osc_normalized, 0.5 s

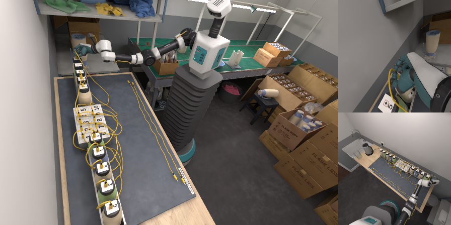R 692 -564 226, 80 -15 -58, -15 -99 4, 0, tips 18 38 105, 20 54 108, 7 45 64, -11 43 56, -23 42 51. Base. Camera 1122 546 870, -62 -39 -68, -68 71 21

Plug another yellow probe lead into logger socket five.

[0.002, 0.002, -0.005, 0.000, 0.000, 0.000, 0.81, -0.006, -0.055, 0.010, -0.010, 0.066, 0.007, -0.001, -0.002, 0.037, 0.006, -0.013, 0.047, 0.009, -0.015, 0.029, 0.000, 0.000, 0.000]
